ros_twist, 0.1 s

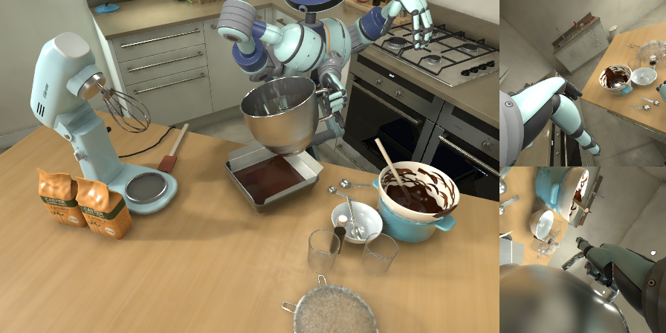R 489 -283 252, 27 -95 -18, 96 26 7, 0, tips 65 98 76, 23 47 56, 5 45 53, -12 42 47. L 470 -6 395, 0 0 -100, -100 -9 0, 96, tips 15 12 123, 21 -106 124, 4 -106 125, -13 -107 122. Camera 1122 -806 780, -67 33 -66, 47 88 -3

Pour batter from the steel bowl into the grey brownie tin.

right_twist: {linear: {x: 0.082, y: -0.188, z: -0.004}, angular: {x: 0.00, y: 0.08, z: 0.07}}
right_gripper: {position: 0.000}
right_thumb: {thumb_x: 0.000, thumb_y: 0.000, thumb_z: 0.000}
right_index: {index_x: 0.000, index_y: 0.000, index_z: 0.000}
right_middle: {middle_x: 0.000, middle_y: 0.000, middle_z: 0.000}
right_ring: {ring_x: 0.000, ring_y: 0.000, ring_z: 0.000}
left_twist: {linear: {x: 0.000, y: 0.000, z: 0.000}, angular: {x: 0.00, y: 0.00, z: 0.00}}
left_gripper: {position: 0.096}
left_thumb: {thumb_x: 0.000, thumb_y: 0.000, thumb_z: 0.000}
left_index: {index_x: 0.000, index_y: 0.000, index_z: 0.000}
left_middle: {middle_x: 0.000, middle_y: 0.000, middle_z: 0.000}
left_ring: {ring_x: 0.000, ring_y: 0.000, ring_z: 0.000}
